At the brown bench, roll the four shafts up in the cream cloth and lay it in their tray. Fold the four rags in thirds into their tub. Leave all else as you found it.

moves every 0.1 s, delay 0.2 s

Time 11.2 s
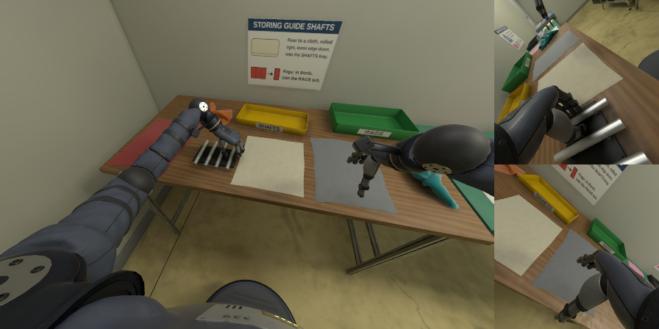C548 R576590322500600500521500598096t515488623i521606624m504606625r487607622l472604602e634549248 L482623374500600500402500519026t515474624i521433625m504432625r488431621l472430609e422593315 E512548

Lt502477493i500512497m500506498
Lt503471488i500516495m500508497
R500500500 L500500500t502481492i500511496m500505498r500505500l501504500
Lt502481492i499514495m500506498l501505500
Lt502479491i499516494m500507498
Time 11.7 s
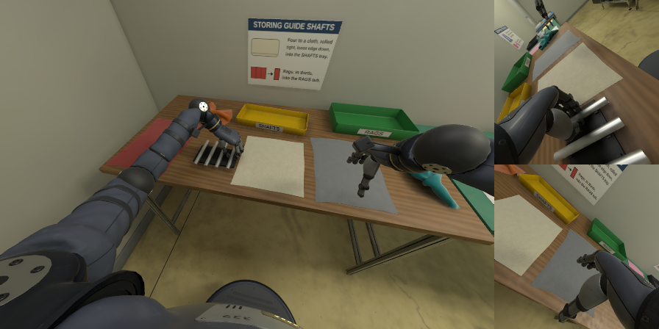C548 R576590322500600500521500598096t515488623i521606624m504606625r487607622l472604602e634549247 L482623374500600500402500519011t516463622i521438625m504437624r488435621l472434609e422593315 E512548

Lt502477490i499517494m500508498r500505498l500503500
Lt502476490i499517494
Lt502475489l500502500
hold
Lr500502499
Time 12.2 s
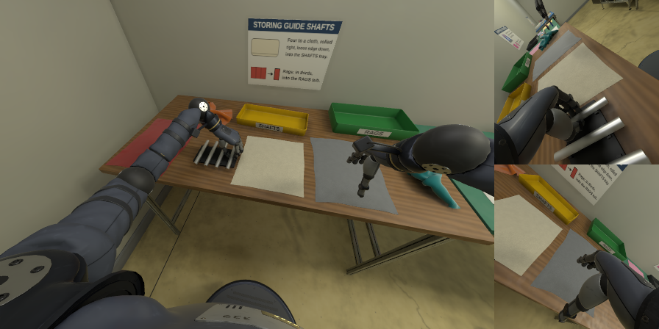C548 R576590322500600500521500598096t515488623i521606624m504606625r487607622l472604602e634549248 L482623374500600500402500519010t516464623i520439625m503438624r487439621l473440609e422593316 E512548

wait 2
L500496500
L500491500
L500487500
L500487500
L502489500
L504490500500499500500
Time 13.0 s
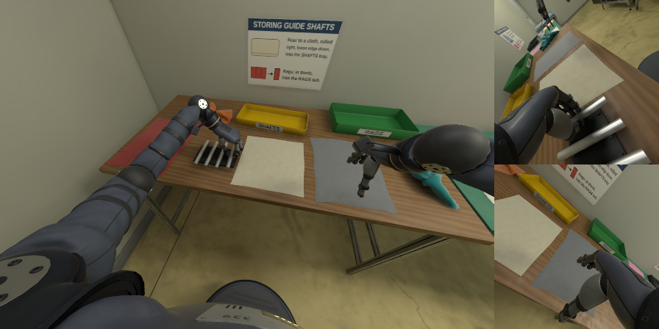C548 R576591322500600500521500598096t515488623i521606624m504606625r487607622l472604602e634549248 L482619374500600500402500519010t516463623i520439625m503438625r487439621l473441609e422591316 E512548

L508493499500493500500
L511495499500487500500
L513498499500483500500
L515498500500482499500i500518493m501508497r501501500
L516499500500483499500
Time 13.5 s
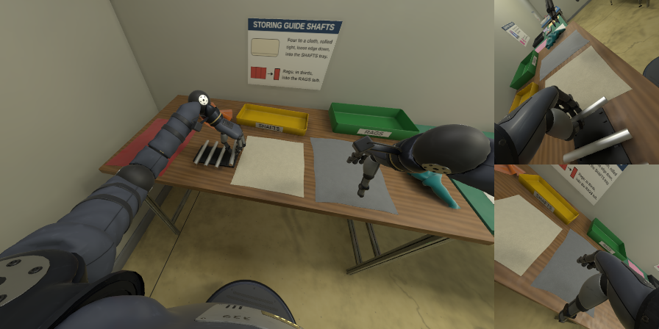C548 R576591322500600500521500598096t515488623i521606624m504606625r487607622l472604602e634549248 L486615374500600500400500506010t516463623i520439625m503438625r487439621l473441609e422592316 E512548

L516499500500483500500
L516499499500483500500
L516499499500483500500
L516499499501483500500
L516499499501483500500
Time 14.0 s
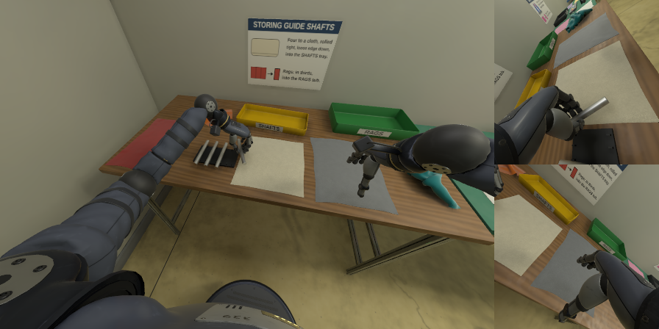C548 R576591322500600500521500598096t515488623i521606624m504606625r487607622l472604602e634549248 L494615373500600500403500474010t516463623i522439625m504438625r488438621l473441609e424596314 E512548

L516499499500483500500
L516499500500483500500
L516500500500483500500
L516499499500482500500
L516499499500482500500
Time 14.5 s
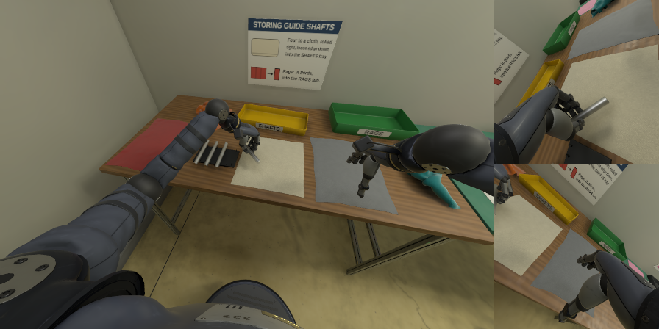C548 R576591322500600500521500598096t515488623i521606624m504606625r487607622l472604602e634549248 L503615373500600500416500445010t516463623i522439625m504438625r488438621l473441609e428598314 E512548

L516499499500483500500
L516499500500483500500
L516498500501483500500
L516499499501483500500
L516499499500483500500
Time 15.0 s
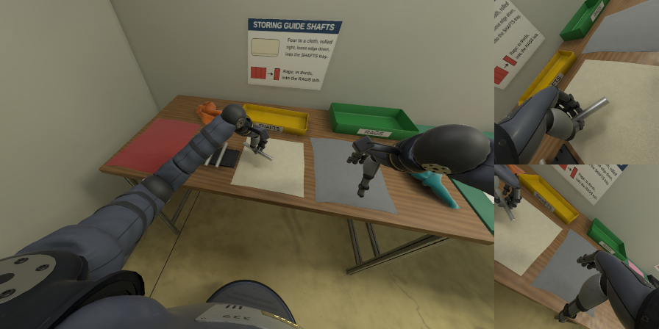C548 R576591322500600500521500598096t515488623i521606624m504606625r487607622l472604602e634549248 L511614373500600500438500421010t516463623i522439625m504438625r488438621l473441609e437600314 E512548

L515501500500483500500
L515503499500483501500
L515506499500486501500
L515509499500489500500
L514512499500491500500
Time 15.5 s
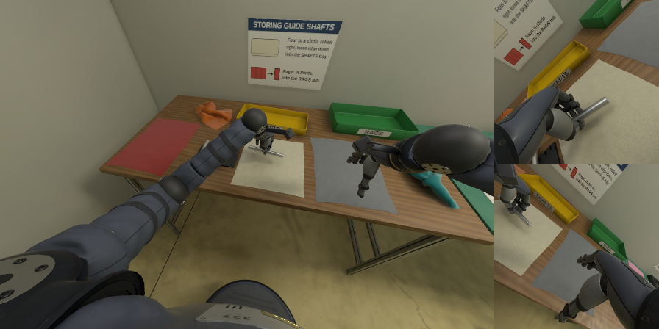C548 R576591322500600500521500598096t515488623i521606624m504606625r487607622l472604602e634549248 L520615373500600500466500406010t516463623i522439625m504438625r488438621l473441609e448601314 E512548

L513512498500492500500
L508508499501495500500
hold
Lt503476489m500509496
hold
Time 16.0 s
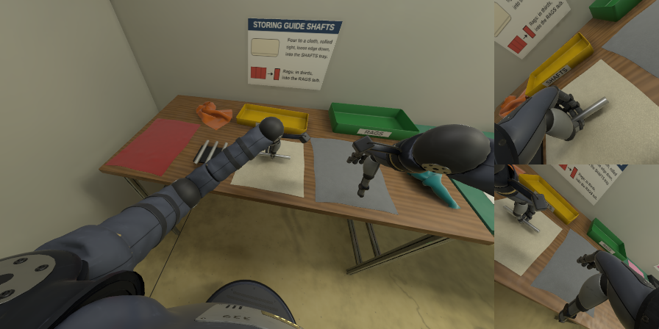C548 R576591322500600500521500598096t515488623i521606624m504606625r487607622l472604602e634549248 L526620373500600500479500402010t516463623i522439625m504438625r488438621l473441609e454602313 E512548

L499500500
L500503500
L500506500
L499507499
L499507500
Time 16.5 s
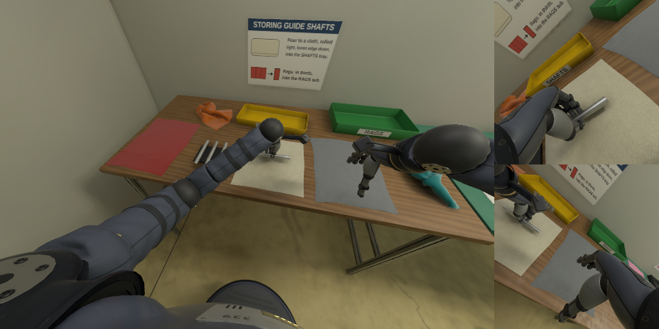C548 R576591322500600500521500598096t515488623i521606624m504606625r487607622l472604602e634549248 L526621373500600500479500402010t516463623i522439625m504439624r488439621l473441609e454602312 E512548

L499505500
L500503500
L500502500
hold
L500501500
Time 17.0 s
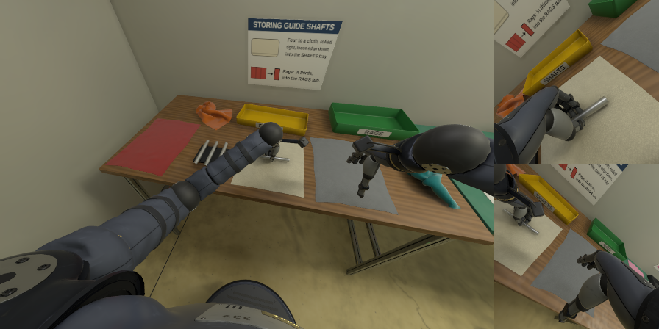C548 R576591322500600500521500598096t515488623i521606624m504606625r487607622l472604602e634549248 L525624373500600500479500402010t516463623i522439625m504439624r488439621l473441609e453604311 E512548

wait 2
Lt501477490m501508496
L500501499t501483494i498513495m501506497r500500501
Lt500494498i499504499m500502499r500500501
Lt500501500i500499500m499499500r500499500l500499500
Li501499500r500499499l500498500
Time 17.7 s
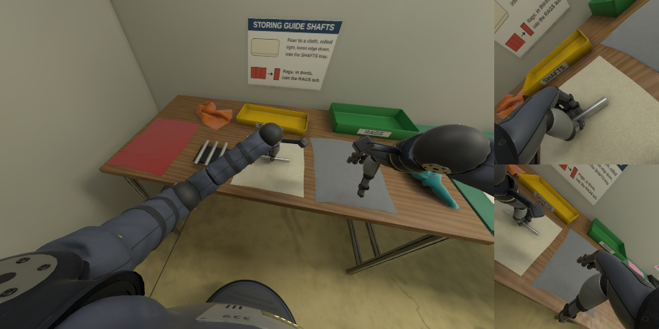C548 R576591322500600500521500598096t515488623i521606624m504606625r487607622l472604602e634549248 L526624373500600501478501402010t516464623i521439625m504439624r488439622l473441609e453604311 E512548

Ll500499500
Lt500501500i501499500m500498500r500498500l500498500
L499501500t500503500i501497500m500496500r500496500l500496500
Lt500504500i500496500
Li500496500m500499500
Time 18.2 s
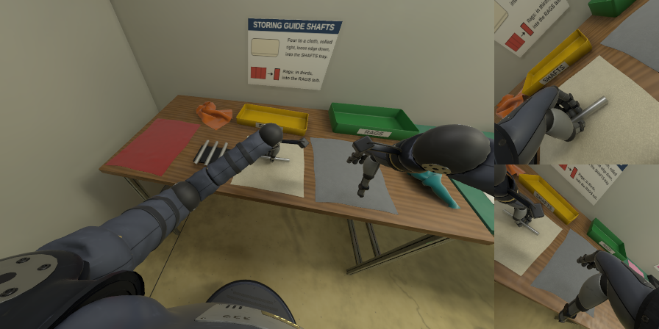C548 R576591322500600500521500598096t515488623i521606624m504606625r487607622l472604602e634549248 L526625373500600500478500402015t516466623i522436625m503436624r488437621l473439609e453604311 E512548

Lt500503500m501500500r500499500l500494500
Lt499503501i499498501m501500501r500499500l500495500
Lt499503501i499498501
Lm500499501
hold
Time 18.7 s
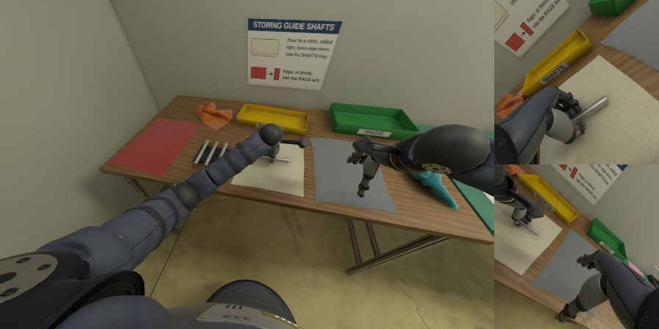C548 R576590322500600500521500598096t515488623i521606624m504606625r487607622l472604602e634549248 L525625373500600501478501402023t516471624i521434625m504434625r488434621l473431609e453604311 E512548

hold
L500495501
L500490501
L501487500
L500486499i500501500
L500486500
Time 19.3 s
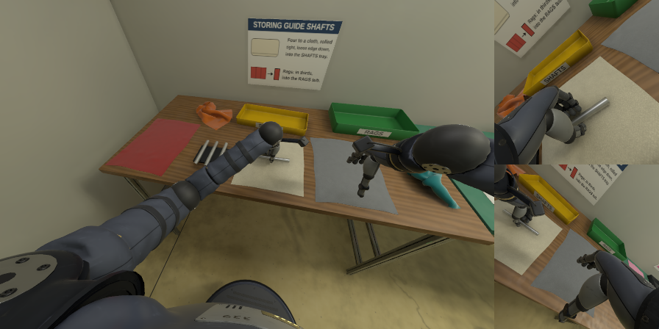C548 R576591322500600500521500598096t515488623i521606624m504606625r487607622l472604602e634549248 L525622373500600500479500402025t515473624i521432626m504433626r488433621l473431609e454603312 E512548

L499487500500501500500
L491492500500507500500
L482496501500514500500e475499503
L477499502500517500500e469499502
L477499501500518500500t500501500r500499500
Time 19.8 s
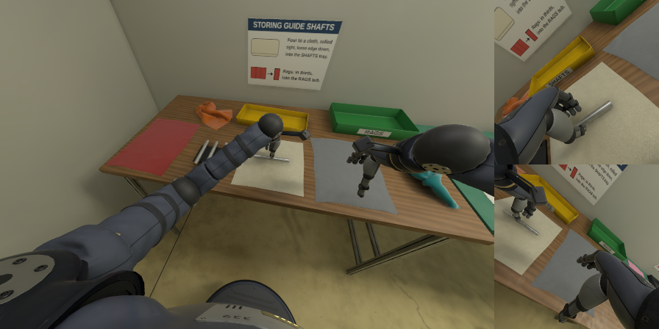C548 R575591322500600500521500598096t515488623i521606624m504606625r487607622l472604602e634549248 L523616373500600501472501404025t515473624i521433626m504433626r488433621l473431609e449601314 E512548

L478499501499518500500
L479499501499518500500
L478499501500518500500
L478499501500518499500
L478498502500518499500
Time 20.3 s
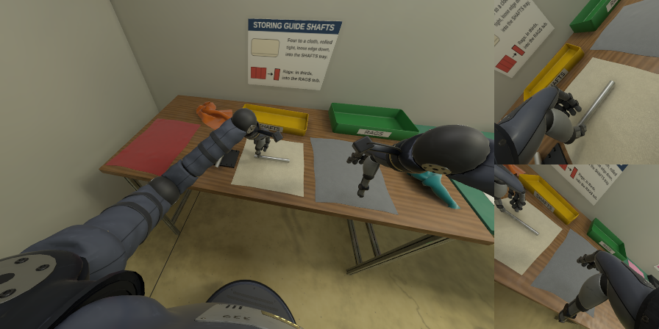C548 R576591322500600500521500598096t515488623i521606624m504606625r487607622l472604602e634549248 L512616373500600500445500417026t515474624i521433626m504433626r488432621l473431609e437601314 E512548

L478499501500518500500
L478499501500518500500
L478499501499518500500
L478499502499517500500
L478498502500517500500
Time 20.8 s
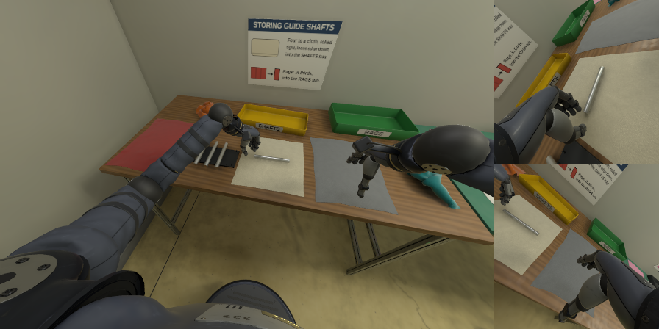C548 R576591322500600500521500598096t515488623i521606624m504606625r487607622l472604602e634549248 L501616374500600501420501440026t515474624i521433626m504433626r488432621l473431609e425599313 E512548

L478499501500518500500
L478499501500518500500m500499500l500499500
L478499501500518500500
L478499501500518500500
L478499501500518500500
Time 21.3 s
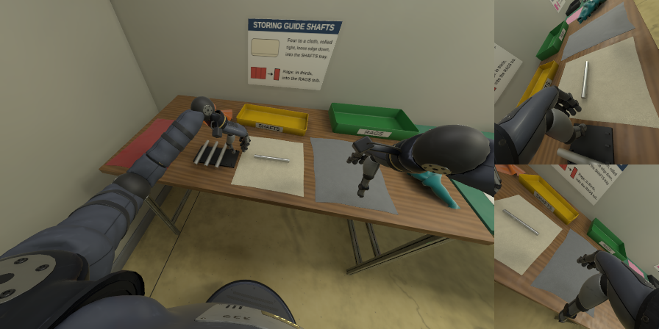C548 R576591322500600500521500598096t515488623i521606624m504606625r487607622l472604602e634549248 L488615375500600501404500472026t515474624i521433626m504433626r488432621l473430609e418594313 E512548

L478498501500518500500
L478498501499518500500
L479500501499517501500
L485504502500513501500
L490508501500508500500
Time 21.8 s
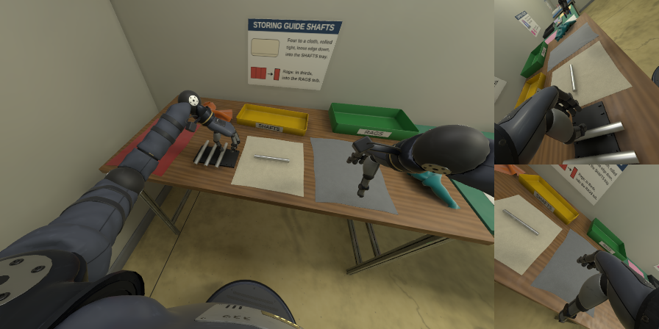C548 R576591322500600500521500598096t515488623i521606624m504606625r487607622l472604602e634549248 L476614375501600500400501505026t515474624i521433626m504432626r488432621l472430609e416590315 E512548

L493509501500506500500
L494509501500505500500
L496509501
L499508501500501501500
L500507500
